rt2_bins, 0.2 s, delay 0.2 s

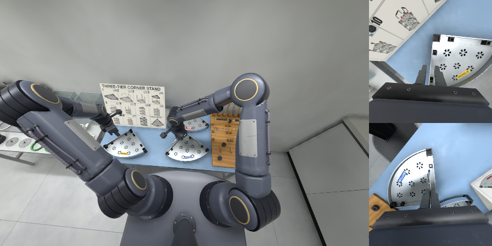R 376 73 107, 0 -1 -100, 61 79 -1, 3. L 391 474 81, 0 0 -100, -70 -71 0, 20. Base. Camera 43 8 784, 55 4 -84, 8 -100 0

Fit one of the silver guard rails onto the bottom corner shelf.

0 128 128 126 128 128 128 255 128 128 128 128 128 128 208 128 128 128
